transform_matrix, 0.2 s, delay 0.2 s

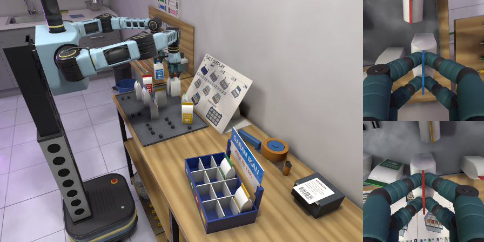R 568 -41 203, 0 -1 -100, 13 99 -1, 0, tips 18 -6 130, 19 6 131, -19 7 131, -19 -6 131. L 563 196 205, 1 1 -100, 16 99 1, 0, tips 19 6 130, 19 -6 130, -19 -6 130, -19 6 130. Base. Camera 63 -1179 768, 35 74 -57, 90 -44 -1
right matrix: -0.991 0.132 0.002 0.568 0.132 0.991 -0.006 -0.041 -0.003 -0.006 -1.000 0.203; gripper: 0.000; thumb: 0.018 -0.006 0.130; index: 0.019 0.006 0.131; middle: -0.019 0.007 0.131; ring: -0.019 -0.006 0.131
left matrix: -0.986 0.164 0.007 0.563 0.164 0.986 0.006 0.196 -0.006 0.007 -1.000 0.205; gripper: 0.000; thumb: 0.019 0.006 0.130; index: 0.019 -0.006 0.130; middle: -0.019 -0.006 0.130; ring: -0.019 0.006 0.130
base: 0.000 0.000 0.000

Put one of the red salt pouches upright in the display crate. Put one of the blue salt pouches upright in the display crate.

right matrix: -0.983 -0.182 0.004 0.545 -0.182 0.983 -0.021 -0.070 0.000 -0.021 -1.000 0.225; thumb: 0.018 0.016 0.116; index: 0.019 -0.029 0.104; middle: -0.019 -0.028 0.105; ring: -0.019 0.029 0.104
left matrix: -0.878 0.478 0.013 0.547 0.478 0.878 0.018 0.147 -0.003 0.022 -1.000 0.228; thumb: 0.019 -0.016 0.116; index: 0.019 0.027 0.105; middle: -0.019 0.027 0.105; ring: -0.019 -0.027 0.105
